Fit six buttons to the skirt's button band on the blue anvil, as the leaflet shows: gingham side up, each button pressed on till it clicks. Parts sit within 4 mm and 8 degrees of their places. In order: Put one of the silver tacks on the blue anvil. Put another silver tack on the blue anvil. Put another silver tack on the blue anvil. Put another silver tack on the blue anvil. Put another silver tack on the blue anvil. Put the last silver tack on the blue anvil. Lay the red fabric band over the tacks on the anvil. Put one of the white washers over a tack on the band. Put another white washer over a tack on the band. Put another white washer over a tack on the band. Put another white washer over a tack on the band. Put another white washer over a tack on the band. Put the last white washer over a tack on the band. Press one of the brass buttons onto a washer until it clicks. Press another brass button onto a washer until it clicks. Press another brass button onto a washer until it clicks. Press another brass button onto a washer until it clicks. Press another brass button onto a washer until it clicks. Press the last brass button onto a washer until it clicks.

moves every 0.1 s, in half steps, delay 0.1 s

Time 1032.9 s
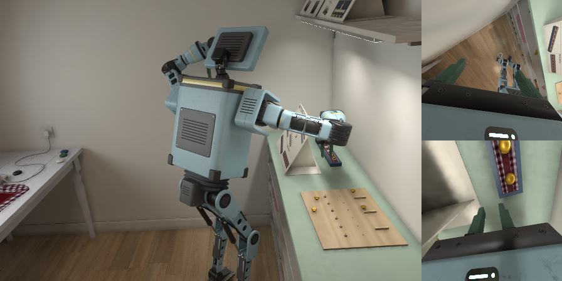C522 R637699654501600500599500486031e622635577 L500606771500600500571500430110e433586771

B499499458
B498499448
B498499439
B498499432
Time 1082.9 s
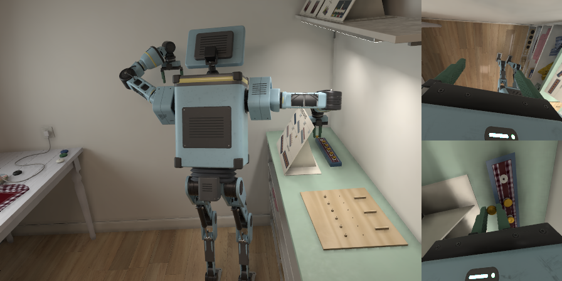C522 R645698726500600500600500492021e638624653 L430606774500600500597500478110e372586738

R543500543500498500500
R532500532
R516500517
hold
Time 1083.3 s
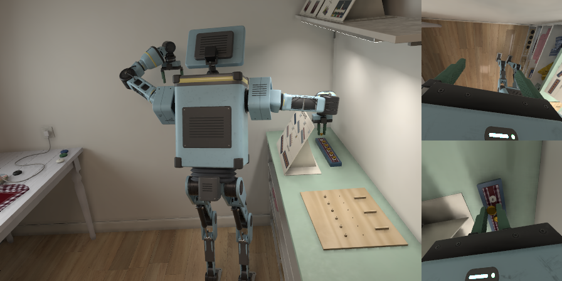C522 R654699735499600500600501493021e637630660 L430606774500600500597500478110e372586738

hold
hold
R500500500
hold
R500510502
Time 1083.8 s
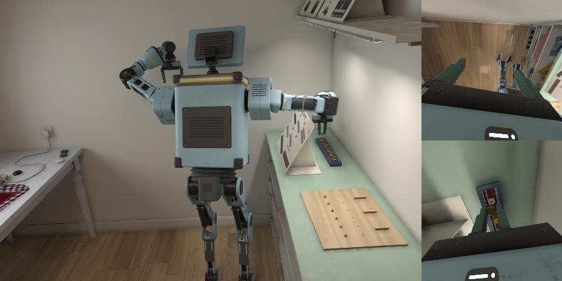C522 R654699735500600500600500493021e637629660 L430606774500600500597500478110e372586738

R499526504
R499534506
R501528504
R500522500
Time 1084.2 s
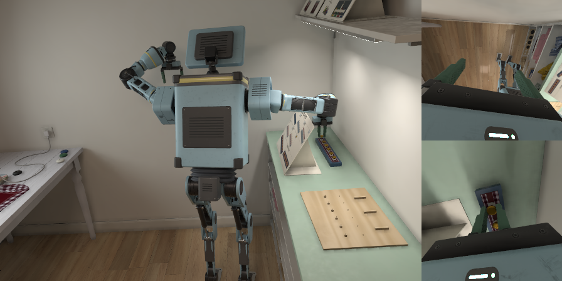C522 R654705736500600500600500493021e637632662 L430606774500600500597500478110e372586738

R500516500
R500520500500498500500
R500526498
R499526496
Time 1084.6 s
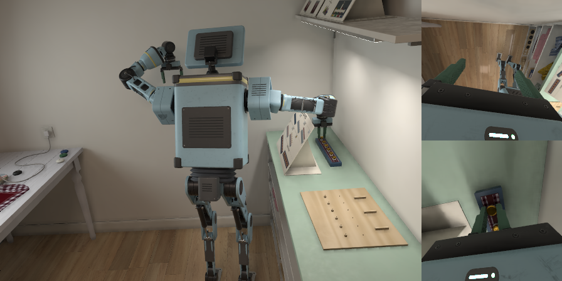C522 R654706737500600501600500494021e637633663 L430606774500600500597500478110e372586738

hold
hold
hold
hold
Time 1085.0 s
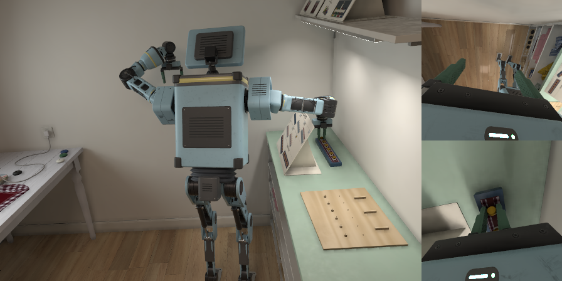C522 R654707737500600501600500494021e636634663 L430606774500600500597500478110e372586738

R501514494
R501518494
R501520494
hold
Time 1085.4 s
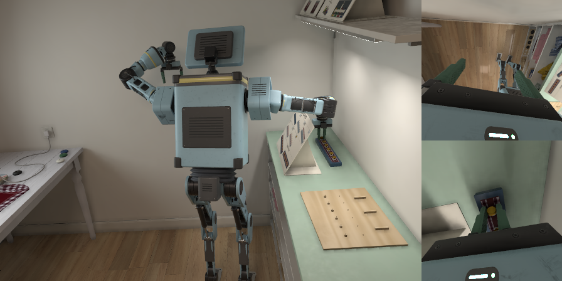C522 R654708737500600502600500494021e636634663 L430606774500600500597500478110e372586738

hold
hold
R500522490
R500526490
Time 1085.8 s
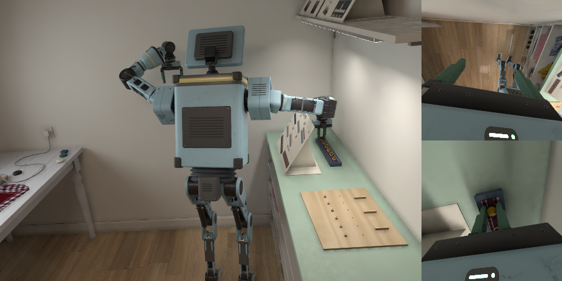C522 R654708737500600502600500494021e636634663 L430606774500600500597500478110e372586738

hold
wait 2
R501528485
R501532485
hold
